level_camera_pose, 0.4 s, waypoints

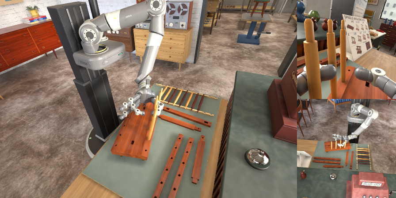R -28 518 515, 11 8 -99, -98 -15 -12, 29, tips 0 -29 159, 30 124 158, 0 24 160, -30 124 157. Base. Camera 1500, -3 64 77, 100 5 0
R493630379511508401402485488029t500500500i500500500m500500500r500500500 B500500500

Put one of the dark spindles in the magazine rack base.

R492629388510508401402485489014t500504498r500500501
